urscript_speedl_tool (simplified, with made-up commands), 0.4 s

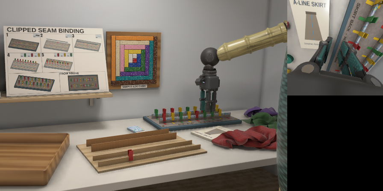R 302 317 1411, 1 100 1, -38 0 93, 28. Base. Camera 1200, 0 19 98, 100 -2 0

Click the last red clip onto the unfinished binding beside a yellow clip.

speedl(in_tool([0.246, -0.139, 0.003, -0.01, 0.00, -0.06]), a=5)
rq_move(191)
set_base([0.000, 0.000, 0.000])
